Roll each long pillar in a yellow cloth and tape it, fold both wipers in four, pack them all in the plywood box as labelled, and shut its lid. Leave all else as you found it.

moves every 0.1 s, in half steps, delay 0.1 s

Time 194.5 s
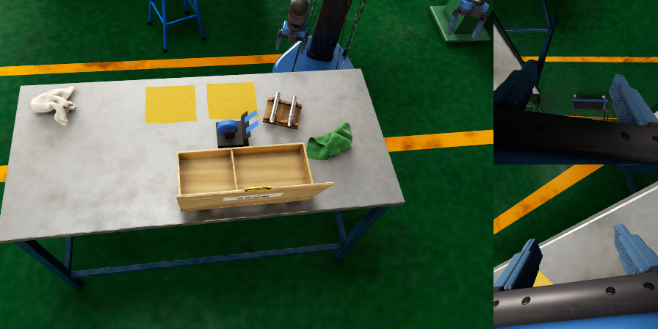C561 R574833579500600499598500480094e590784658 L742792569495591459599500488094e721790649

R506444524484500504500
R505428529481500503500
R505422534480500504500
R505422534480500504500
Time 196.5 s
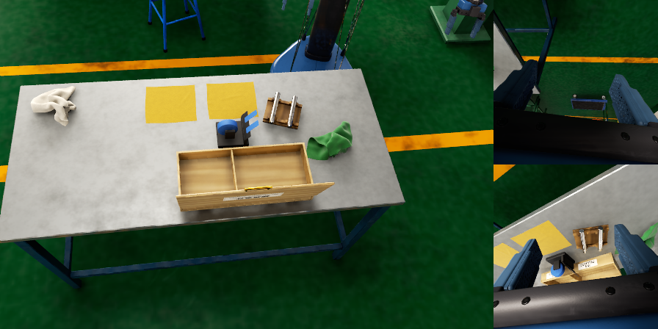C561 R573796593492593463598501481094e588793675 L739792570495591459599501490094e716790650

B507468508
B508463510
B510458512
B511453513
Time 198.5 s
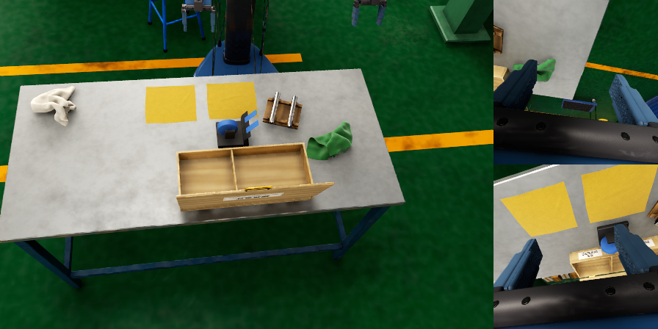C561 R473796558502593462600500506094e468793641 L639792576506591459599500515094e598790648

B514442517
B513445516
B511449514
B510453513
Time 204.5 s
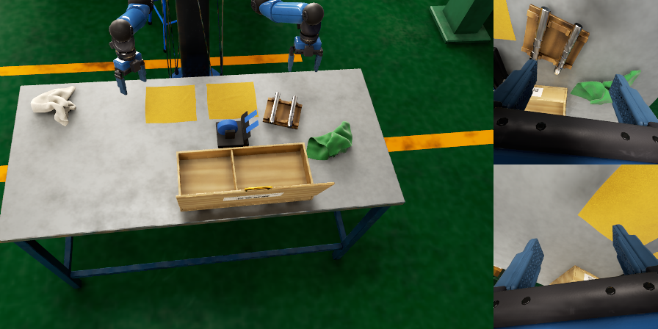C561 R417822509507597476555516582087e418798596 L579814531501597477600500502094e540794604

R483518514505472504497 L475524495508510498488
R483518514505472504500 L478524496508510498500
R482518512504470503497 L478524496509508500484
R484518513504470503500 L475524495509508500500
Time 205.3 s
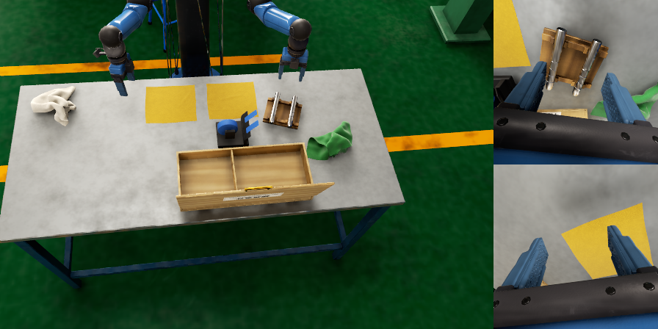C561 R409830515510599487513512598075e416798597 L568825529500600491599499488067e537794602

R487512509502472504497 L479522495509508500495
R488510511505472504500 L477522495509510500500
R488508511505472504500 L479522495508510498500
R489506508504476503500 L482518496506508499500
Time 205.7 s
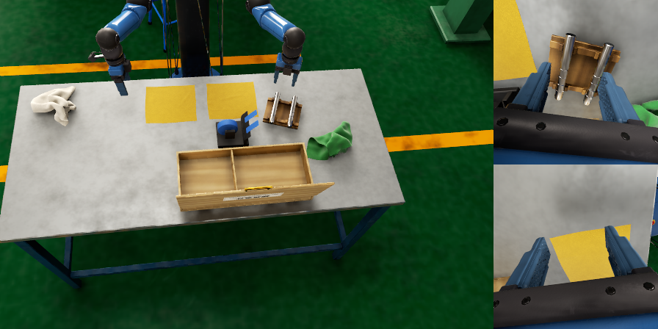C561 R407832517510599491491510599072e416798597 L564830528500600498598499481062e535794601

R492504507503484501500 L487512498504504500500
L493506499
R500500500500498500497 L497502499500500500497
R500498500500498500497 L500500500500500500497
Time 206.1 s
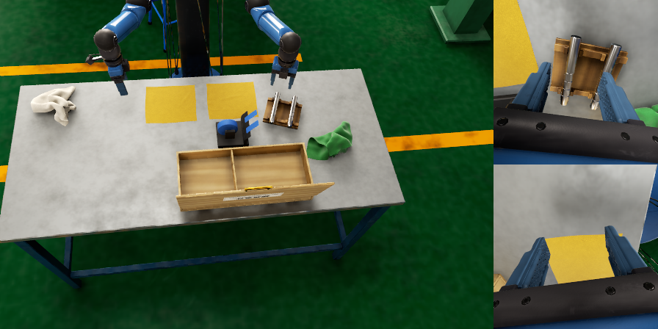C561 R406833517510599493484508598072e416798596 L562832528500600500598500479062e535794600

L501500502500500500497
L501498502500500500497
hold
hold
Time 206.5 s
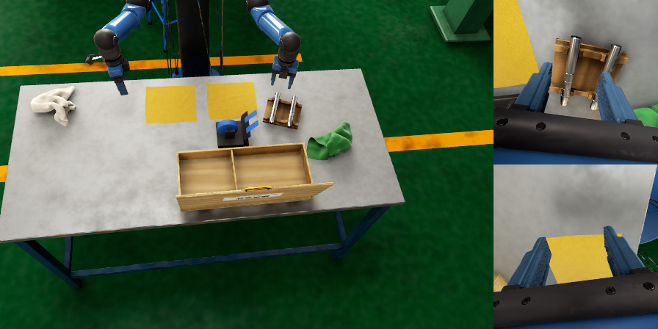C561 R406833517510599493483508598069e416798596 L562832528500600500598500479059e535794600

L500500500
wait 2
L496508488
L493520474500500500494
L489534463
L486544457500502500490
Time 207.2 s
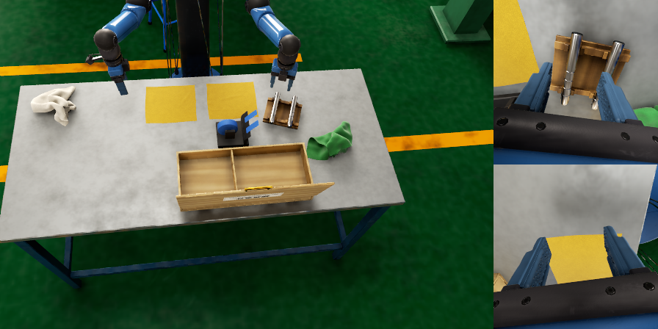C561 R406833518510599493483508598069e416798596 L561835524500600500598500479059e535793597

L486550462
L490552469498500501491
L492556477
L495556482
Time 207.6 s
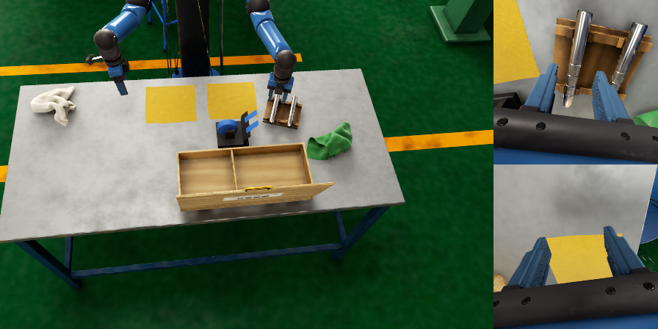C561 R406833517510599493483508598069e416798596 L558846516500600500598500479046e535791592

L497548490
L500534496
L499518498
L500506500500500500497
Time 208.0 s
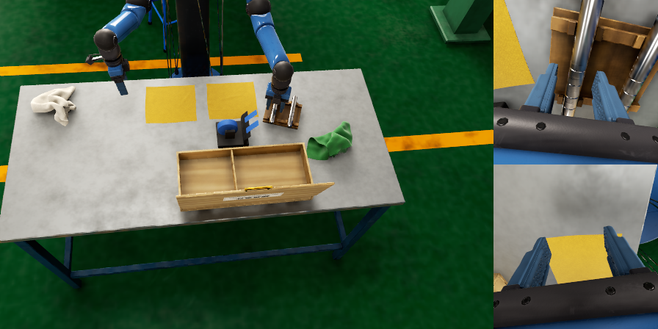C561 R406833517510599493483508598069e416798596 L558856514500600500598500479046e536790591

hold
L500498500500500500497
L500498500500500500497
hold
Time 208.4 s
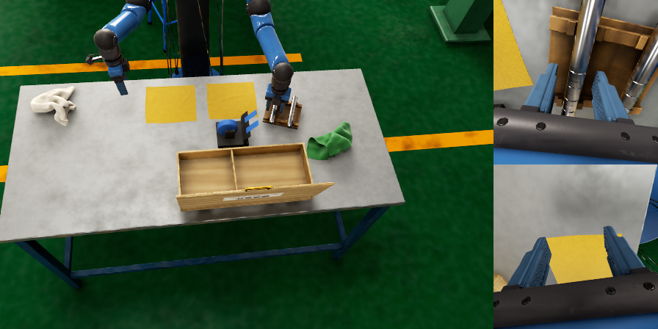C561 R406833517510599493483508598069e416798596 L558856514500600500598500479043e536790590

hold
hold
L500500500500500500460
L500500500500500500460
L500498500500500500471
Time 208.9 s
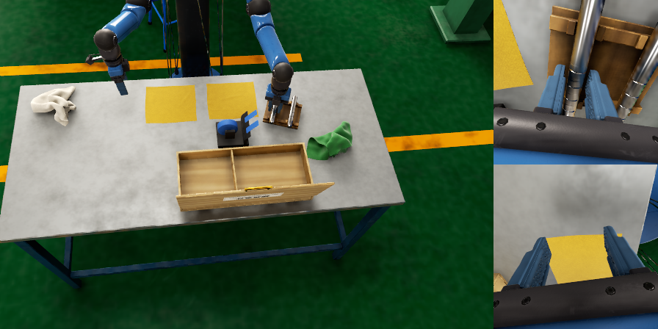C561 R406833517510599493483508598069e416798596 L558856514500600500598500479020e536790590

hold
hold
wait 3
L499478503
L499456503
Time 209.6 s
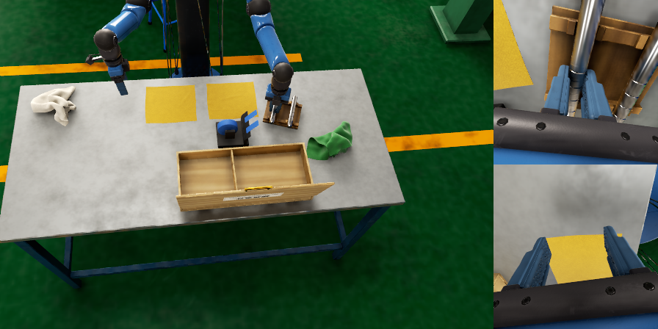C561 R406833517510599493483508598069e416798596 L558855514500600500598500479020e535790591

L497450506499506498500
L491454516500514500500
L478464530500522500500
L467474540500526500500
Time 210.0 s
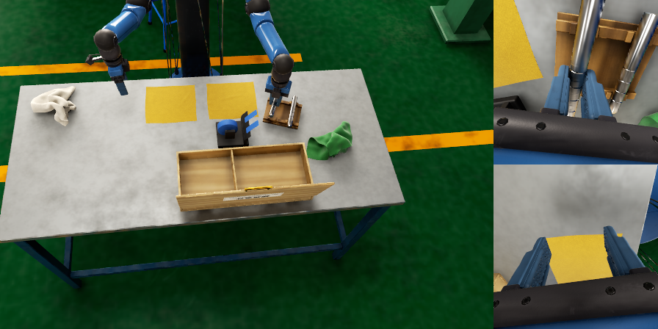C561 R406833517510599493483508598069e416798596 L555845518500600500595500469020e534792595

L457484546500528500500
L449488544500528500500
L444492535500528500500
L443494524502530499500
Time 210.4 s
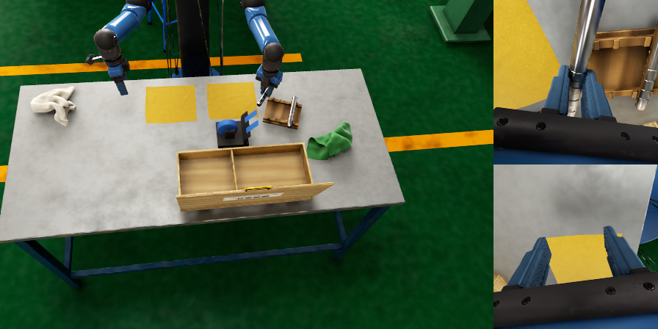C561 R406833517510599493483508598069e416798596 L545843527500600499586499450020e529796605

L440498514503530501500
L437498509501528502500
L434498508500528500500
L431498510500528500500
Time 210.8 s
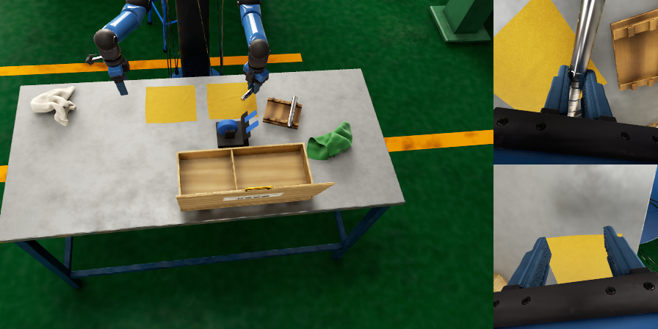C561 R406833517510599493483508598069e416798596 L531843529500600500573500432020e526797608

L426498510500528500500
L422498511500528500500
L422500511501528502500
L422500511501528502500
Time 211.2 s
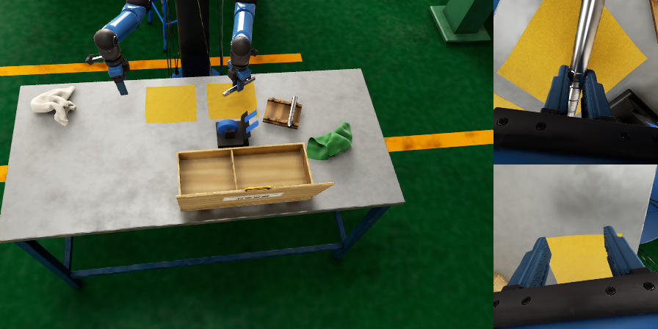C561 R406833517510599493483508598069e416798596 L514843531500600500557500418020e523797610

L419500510500528500500
L418498508500528500500
L419498510499528503500
L419500510499528503500
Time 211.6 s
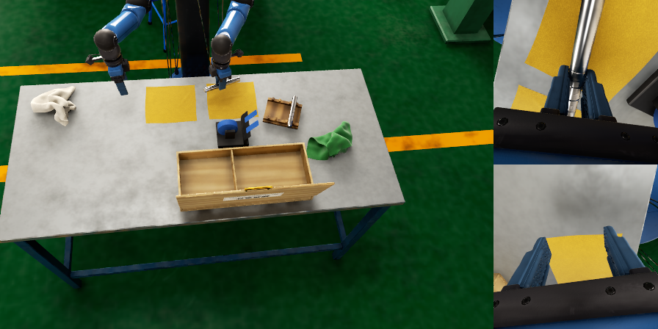C561 R406833517510599493483508598069e416798596 L496844533500600500537500407020e519797609

L418500508500524500500
L416500505500520500500
L409502499500516500500
L399504493500512500500
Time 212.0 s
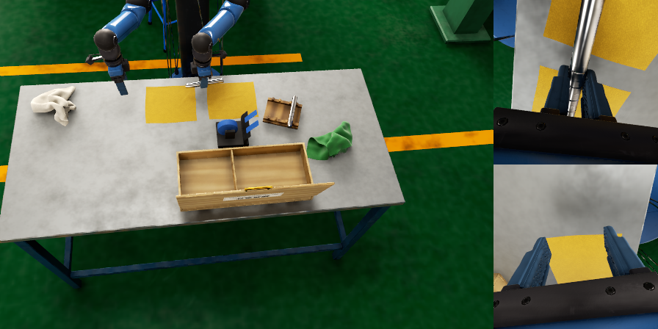C561 R406833517510599493483508598069e416798596 L477845534501600500522500402020e513795605

L397506490500510500500
L400506488499508503500
L411510487499508503500
L425514488500510500500
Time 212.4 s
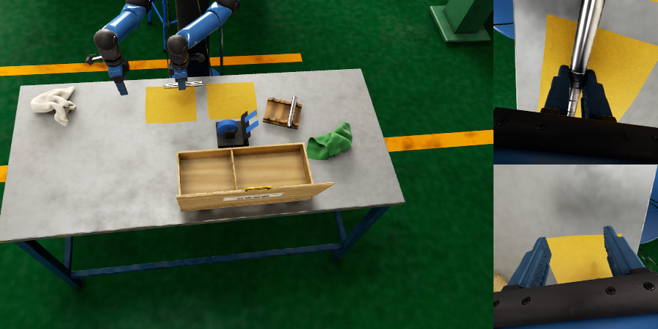C561 R405833517510599493483508598069e416798596 L455847531500600500515500401020e502790596

L452520492500508500500
L475528495500506500500
L492538498
L499538498498502501500
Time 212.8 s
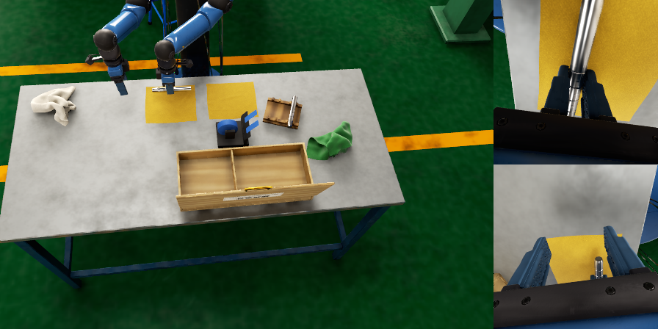C561 R405833517510599493483508598069e416798596 L448854530501600500510500401020e497787592

L503524501
hold
hold
hold
L500498500
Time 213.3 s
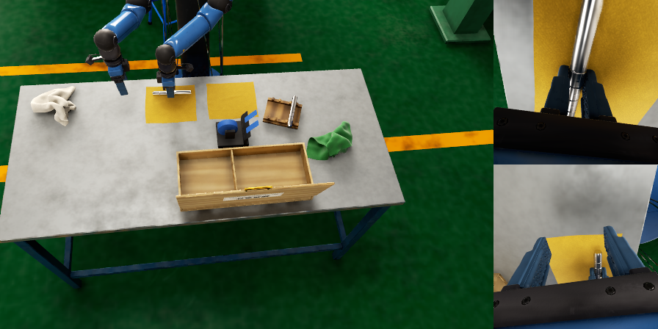C561 R406833517510599493483508598069e416798596 L448858530500600499510499400020e497787592

L502500499
L501502497
L499502498
L500502500
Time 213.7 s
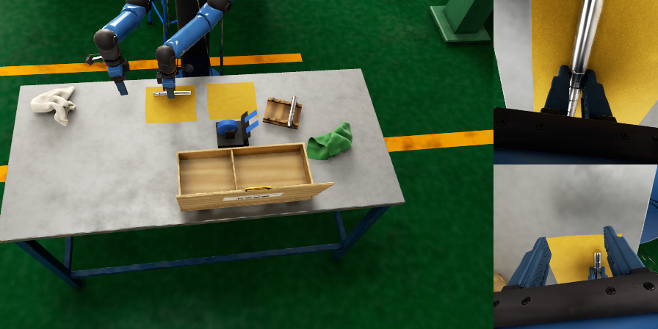C561 R406833517510599493483508598069e416798596 L448859530500600500510500400020e497787592

L500502500
L500502500
L499502498
L501502497501500502500
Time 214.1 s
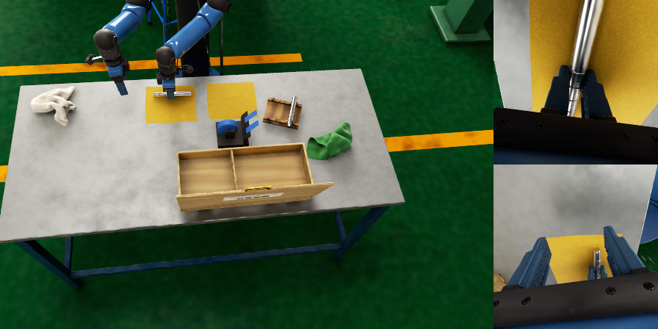C561 R406833517510599493483508598069e416798596 L448860529500600500510499400020e496786592

L501502497
L500502500
L500502500
L500504500500500500500
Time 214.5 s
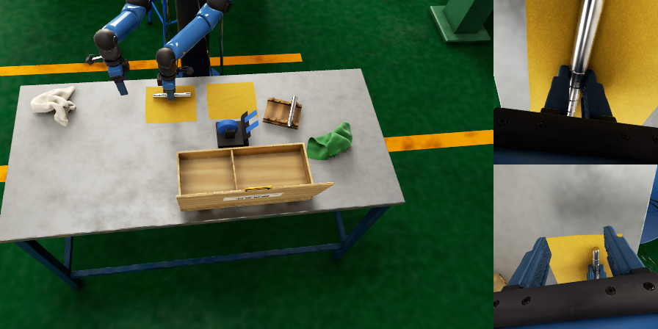C561 R406833517510599493483508598069e416798596 L448860529500600500510500400020e496786591

L500506500
L501498502
hold
hold
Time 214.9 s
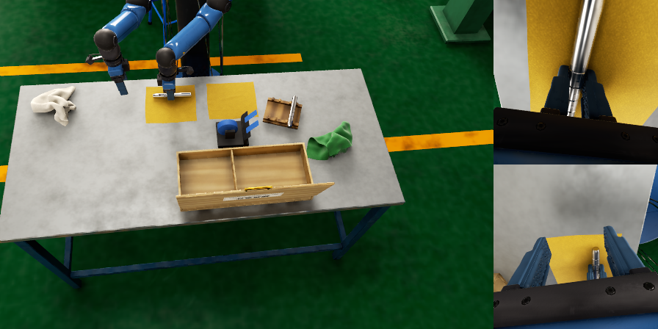C561 R406833517510599493483508598069e416798596 L448861529500600500510500400020e496786591

hold
hold
hold
hold
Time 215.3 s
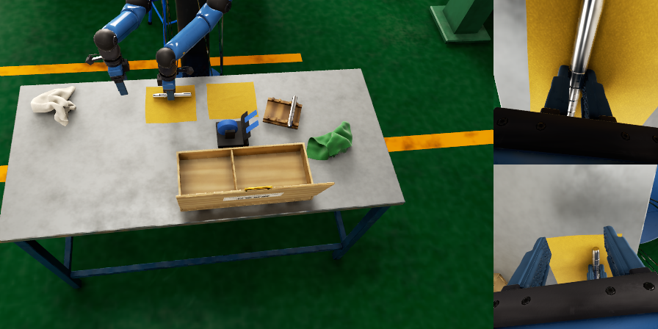C561 R406833517510599493483508598069e416798596 L448861529500600500510500400020e496786591

hold
hold
hold
hold
L501500502500500500512
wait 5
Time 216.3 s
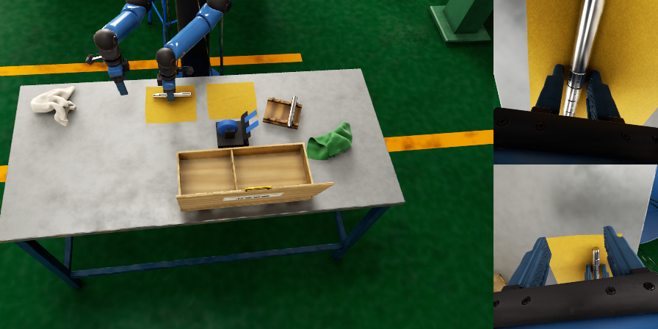C561 R406833517510599493483508598069e416798596 L448861529500600500510500400032e496786591

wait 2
R505502509501500502497 L499490498
R513506520 L499478498
R521512530502502504500 L500470500
R526516536503504505500 L501468502
